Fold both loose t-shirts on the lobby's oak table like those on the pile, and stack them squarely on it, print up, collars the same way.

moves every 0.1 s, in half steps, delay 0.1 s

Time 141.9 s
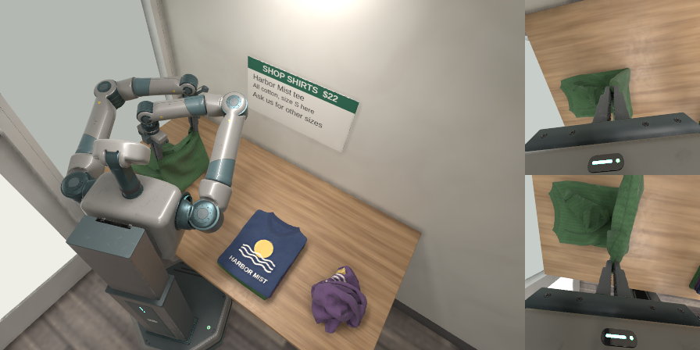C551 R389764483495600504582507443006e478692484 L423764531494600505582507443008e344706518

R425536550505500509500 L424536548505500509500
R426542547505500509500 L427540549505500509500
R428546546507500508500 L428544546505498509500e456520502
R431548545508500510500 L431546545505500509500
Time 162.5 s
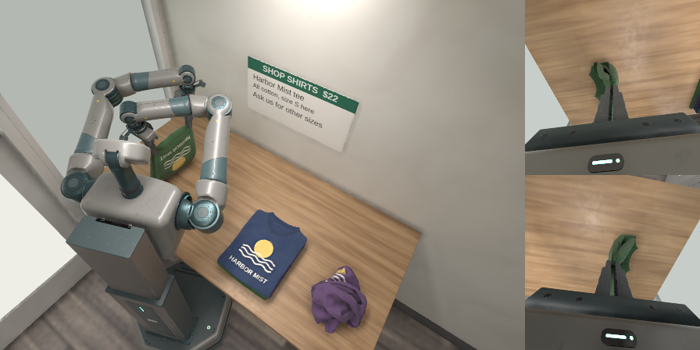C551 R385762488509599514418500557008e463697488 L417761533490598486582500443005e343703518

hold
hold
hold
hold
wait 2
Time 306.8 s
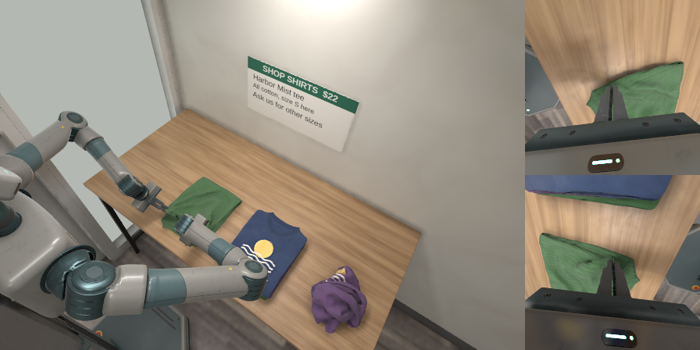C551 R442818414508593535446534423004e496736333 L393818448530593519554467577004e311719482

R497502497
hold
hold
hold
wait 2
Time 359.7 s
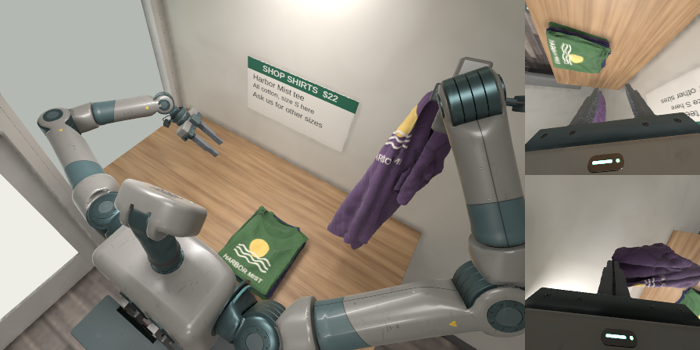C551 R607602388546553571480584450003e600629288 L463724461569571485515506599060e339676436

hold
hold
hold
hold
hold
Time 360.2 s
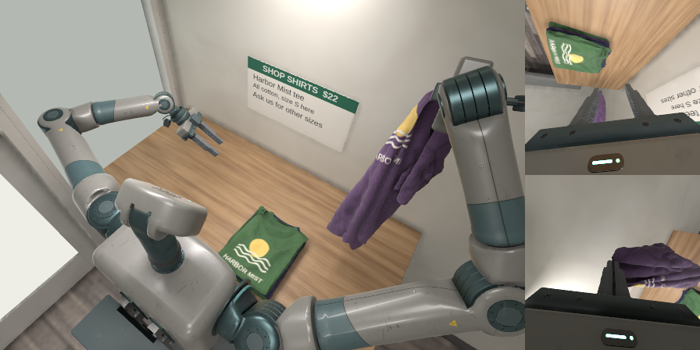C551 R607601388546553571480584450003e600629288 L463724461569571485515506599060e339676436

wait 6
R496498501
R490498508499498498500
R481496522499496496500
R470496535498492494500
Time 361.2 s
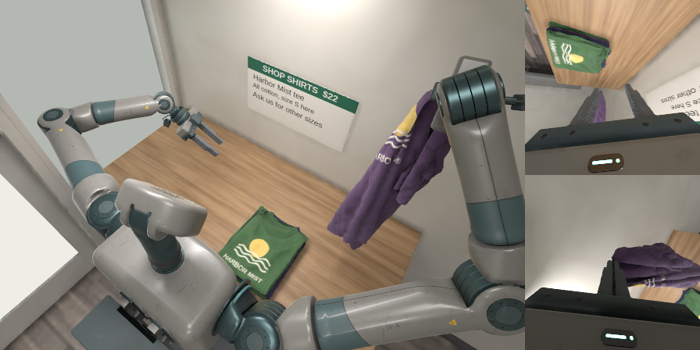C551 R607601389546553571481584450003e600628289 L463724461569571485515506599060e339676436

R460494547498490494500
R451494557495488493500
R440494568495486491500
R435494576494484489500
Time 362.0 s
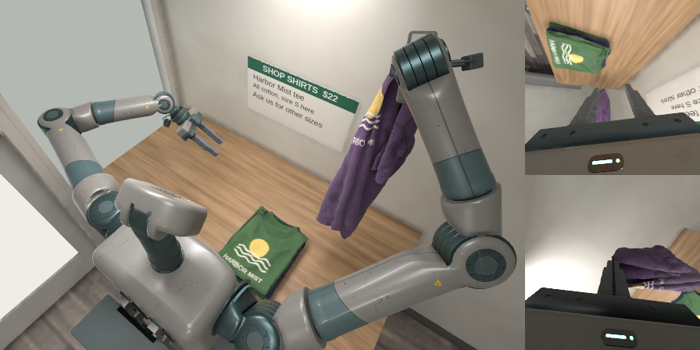C551 R589601411540554574497582442003e594622305 L463724461569571485515506599060e339676436

R413494586495480487500
R412494584494480485500
R413496580494480485500
R413496576494480485500
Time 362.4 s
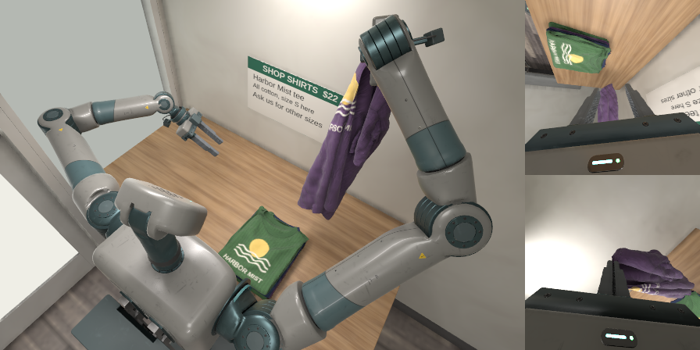C551 R577600424537554576507580440003e588618317 L463724461569571485515506599060e339676436

R412498572494480485500
R409498571494480485500
R402500573494478483500
R393504579491478482500
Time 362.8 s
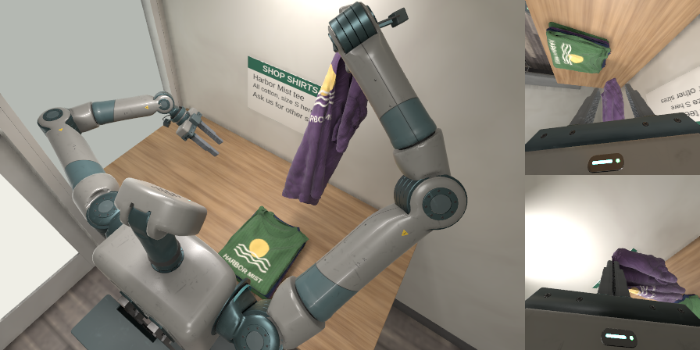C551 R563600436533554578521576439003e580615328 L463724461569571485515506599060e339676436

R385508582490476480500
R381508586490476480500
R379508586492476479500
R382510583492476479500
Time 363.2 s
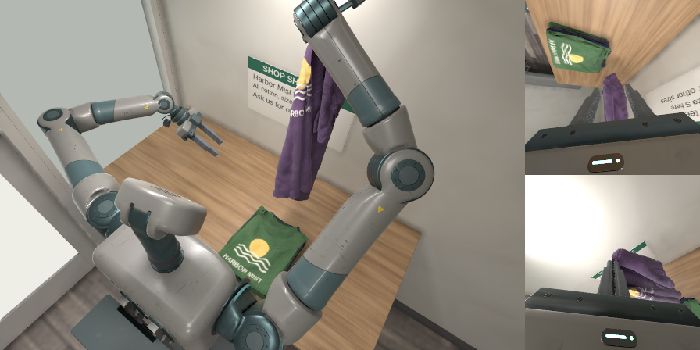C551 R543602452528555578538569438003e568612341 L463724461569571485515506599060e339676436

R388510578494478479500
R395510572495480481500
R408510562496482482500
R420508554496484484500
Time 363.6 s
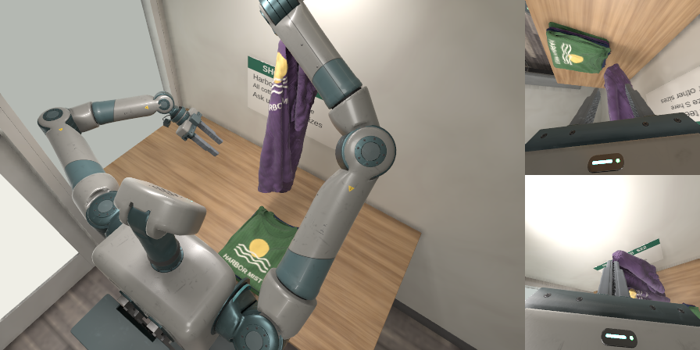C551 R525604465525556579552561440003e553610352 L463724461569571485515506599060e339676436

R440504540500488487500
R458502524501492491500
R476500511
hold
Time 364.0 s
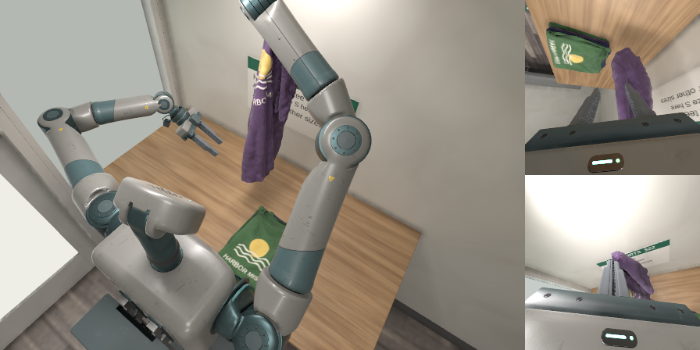C551 R515605473523555580560557443003e543610358 L463724461569571485515506599060e339676436

hold
hold
hold
hold
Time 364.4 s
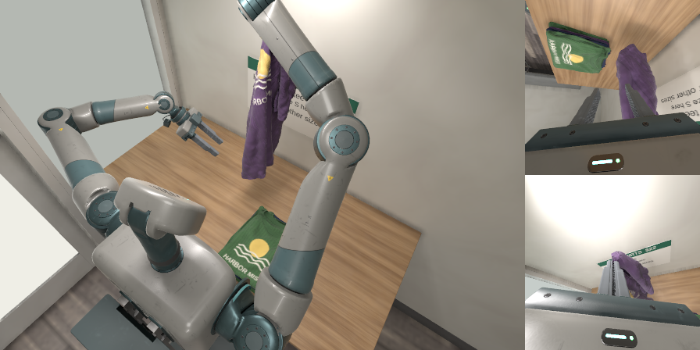C551 R514605473523555580560556444003e542610359 L463724461569571485515506599060e339676436

hold
R500496496500500500500
hold
B497504500
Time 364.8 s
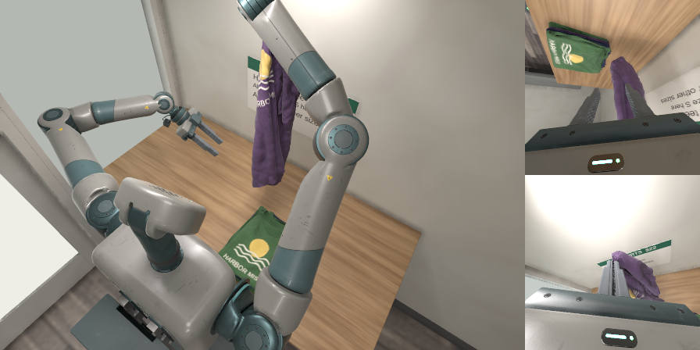C551 R514605473523555580560556444003e542610359 L463724461569571485515506599060e339676436

R502498493 B492512500
B485522500
B478532500
B471541500
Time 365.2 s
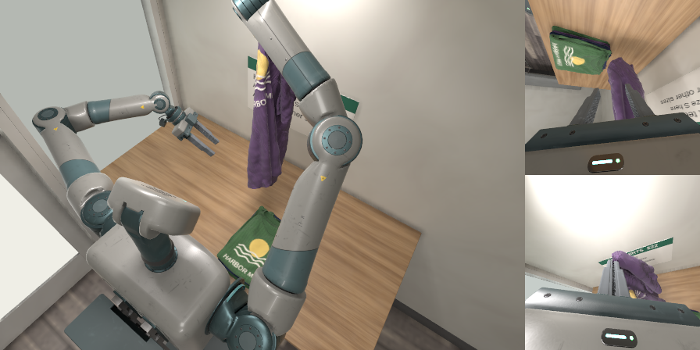C551 R509605473523555580560557444003e536610359 L457724461569571485515506599060e333676436

R483494496 B467548500
B464551500
B464552500
B464551500
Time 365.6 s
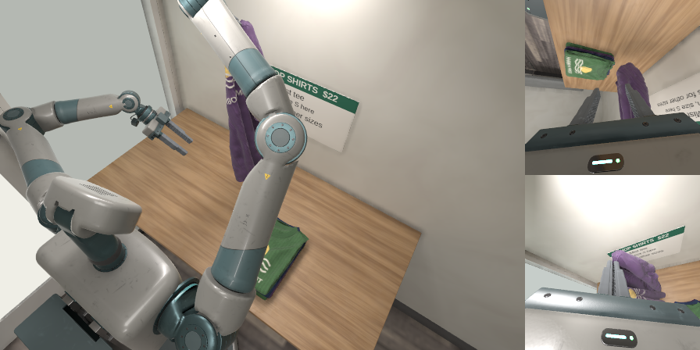C551 R479605473523555580561556444003e512610359 L429724461569570485515506599060e309676436

B467548499
B471542499
B476535500
B482526501
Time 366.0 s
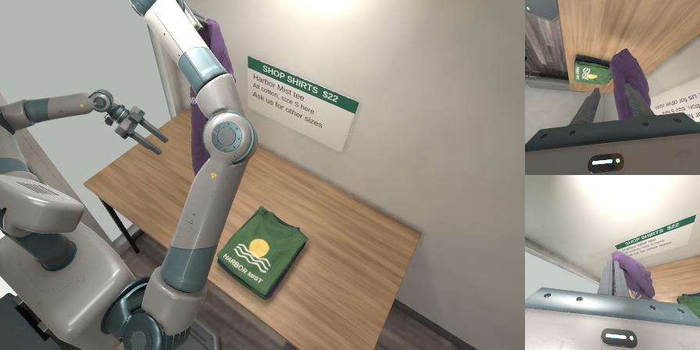C551 R457605473524555580560556443003e488610358 L406724461569570485515506599060e285676437

B489516500
hold
hold
hold
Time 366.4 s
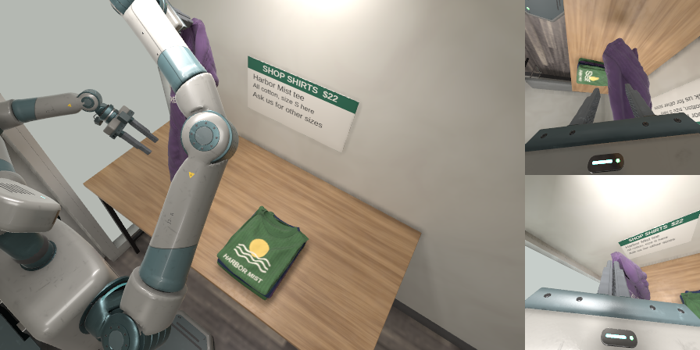C551 R449605473524555580560556443003e478610359 L399724461569570485515506599060e275676437

hold
hold
hold
hold
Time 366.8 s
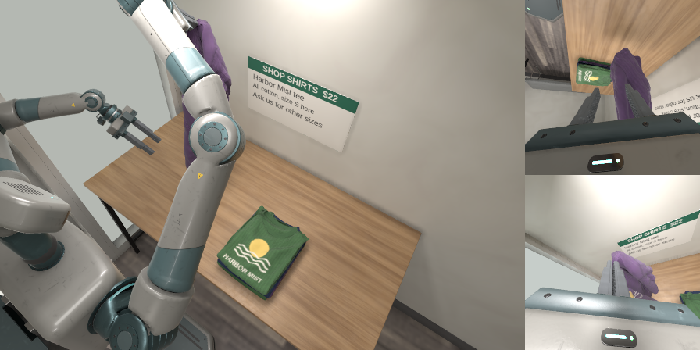C551 R452605473523555580560557444003e478610359 L401724461569571485515506599060e275676436

hold
hold
hold
hold
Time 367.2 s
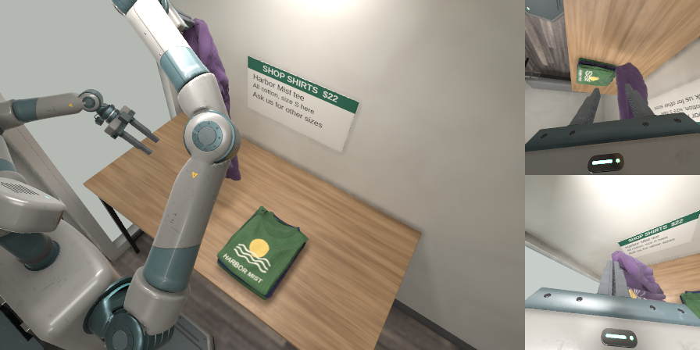C551 R450605473524555580560556443003e478610359 L399724461569571485515506599060e275676436

hold
hold
hold
hold
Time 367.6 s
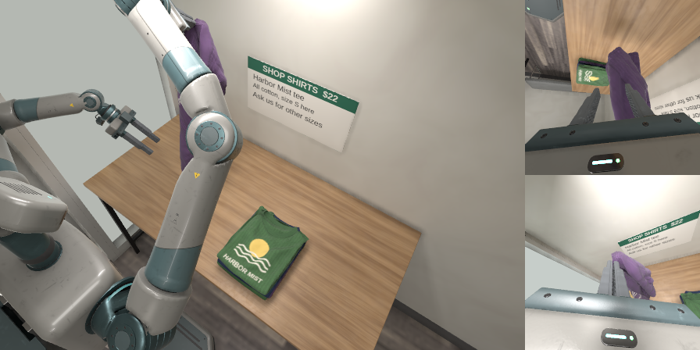C551 R451605473523555580560556443003e478610359 L400724461569571485515506599060e275676436

hold
R507498495
hold
hold
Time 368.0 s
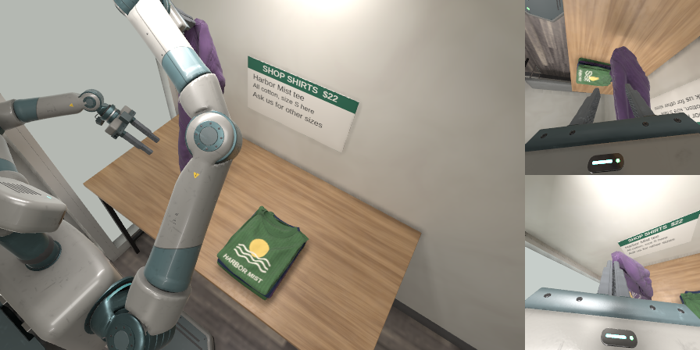C551 R451605473523555580560556443003e478610359 L400724461569571485515506599060e275676436

hold
hold
hold
hold
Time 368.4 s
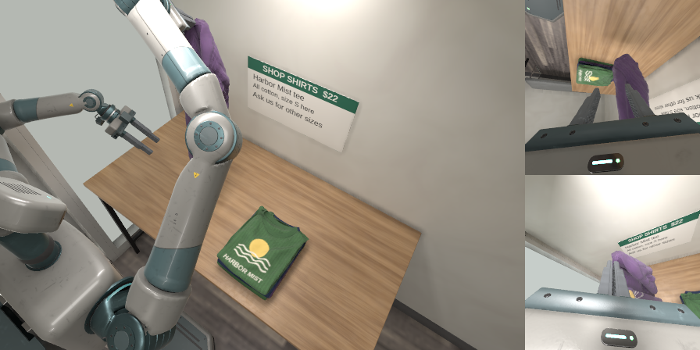C551 R450605473523555580560556443003e478610359 L400724461569571485515506599060e275676436

hold
hold
hold
hold
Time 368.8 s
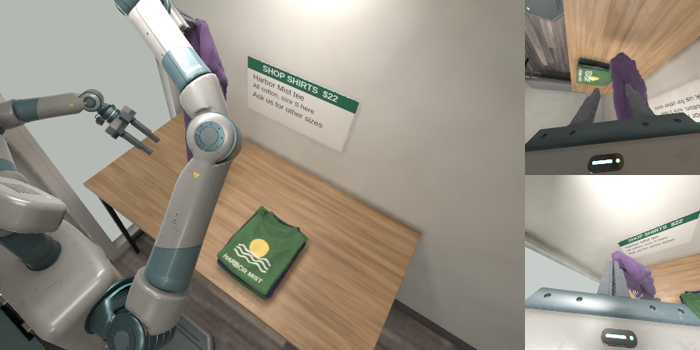C551 R451605473523555580560556443003e478610359 L400724461569571485515506599060e275676436

hold
hold
hold
R502504495500498500500
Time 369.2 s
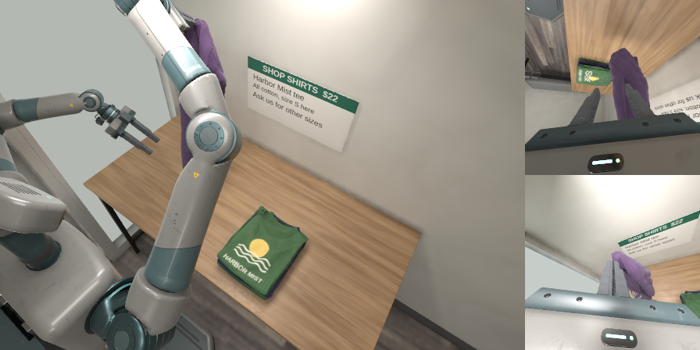C551 R450605473523555580560556443003e478610359 L400724461569571485515506599060e275676436

R500512496497498499500
R502526499496494500500 L501496497501498497500
R501538502493492498500 L500496500500496496503
R500552506490490497500 L498494501502494493500
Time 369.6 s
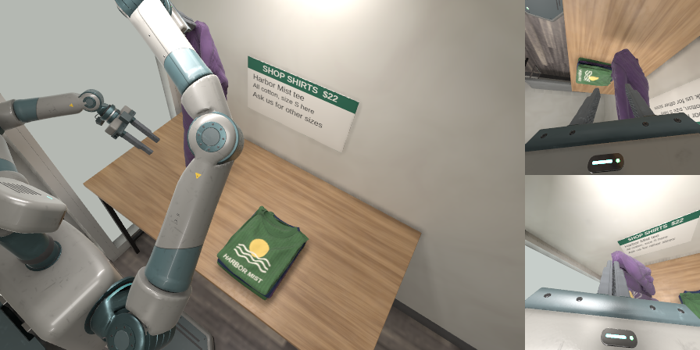C551 R451607473523556580561555444003e479611359 L400724461569570485515506599060e275676436

R500564506489486498500 L496494501502494493500
R499574509486484497500 L496492501501492491500
R501584508485482495500 L497492503501492491500
R501588508485482493500 L497492503502490489500
